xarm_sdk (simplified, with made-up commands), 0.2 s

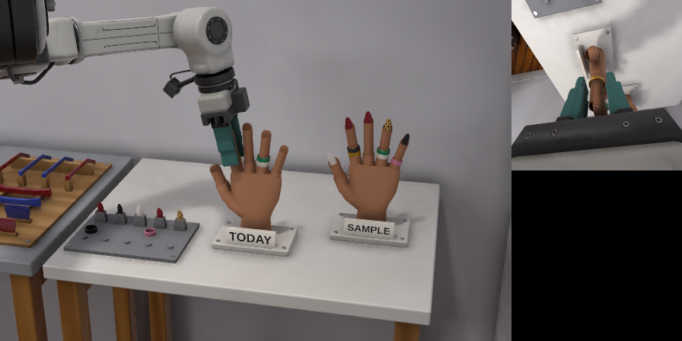R 902 -63 157, 1 -21 -98, 100 8 0, 30. Base. Camera -385 -508 711, 88 27 -39, 30 -95 0
arm.set_servo_cartesian([902.3, -63.0, 156.8, -179.8, 12.2, 94.5])
arm.set_gripper_position(274)
base.move(0.0, 0.0, 0.0)

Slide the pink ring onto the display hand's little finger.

arm.set_servo_cartesian([902.1, -63.2, 157.0, -179.8, 12.2, 94.5])
arm.set_gripper_position(339)
base.move(0.1, 0.0, 0.0)
